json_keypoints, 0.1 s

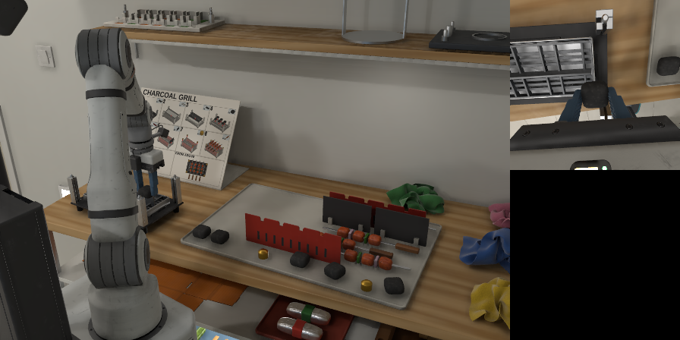R 392 302 977, 0 0 -100, 13 -99 0, 41. Base. Camera -457 -775 1638, 71 57 -42, 61 -79 -3
{"arm": {"points": [391.8, 301.9, 1097.5, 388.2, 332.0, 977.4, 396.2, 271.1, 977.6]}, "base": [0.0, 0.0, 0.000]}

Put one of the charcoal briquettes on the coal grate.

{"arm": {"points": [389.6, 334.7, 1093.2, 386.5, 360.1, 973.3, 392.0, 310.3, 973.1]}, "base": [-0.1, 0.0, 0.000]}
